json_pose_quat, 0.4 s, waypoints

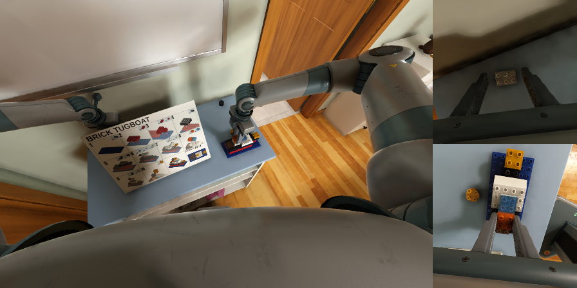R 497 -136 89, 0 1 -100, -96 -29 0, 30. L 623 455 49, 31 3 -95, 8 -100 0, 68. Base. Head -5 61. Camera 122 -4 720, 49 -4 -87, -9 -100 0
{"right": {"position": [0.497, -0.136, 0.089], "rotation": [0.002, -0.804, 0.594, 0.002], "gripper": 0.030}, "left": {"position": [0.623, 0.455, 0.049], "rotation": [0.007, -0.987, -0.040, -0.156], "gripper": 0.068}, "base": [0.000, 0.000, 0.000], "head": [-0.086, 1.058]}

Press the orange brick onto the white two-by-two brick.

{"right": {"position": [0.497, -0.137, 0.073], "rotation": [0.002, -0.804, 0.594, 0.001], "gripper": 0.020}}
